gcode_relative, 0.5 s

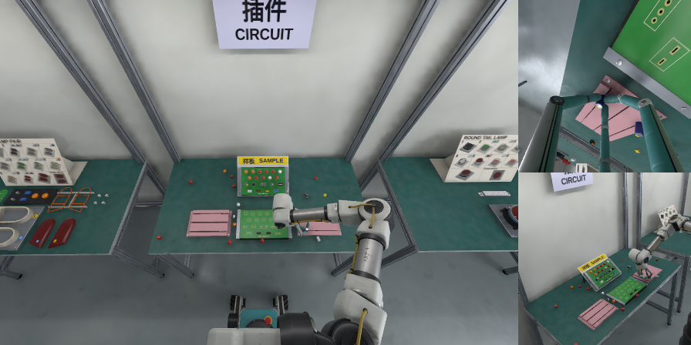R 489 -245 790, -7 -49 -87, 99 4 -10, 10, tips 0 -14 199, 4 3 197, -12 8 199. Base. Camera 76 -7 1881, 58 0 -81, 0 -100 0

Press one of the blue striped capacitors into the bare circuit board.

G91 G1 X0.0 Y0.0 Z0.0 A0.0 B0.0 C0.0 S11.2
M100 (thumb) 0.0 -8.6 2.7
M100 (index) 3.4 1.0 0.9
M100 (middle) -9.1 10.3 3.5
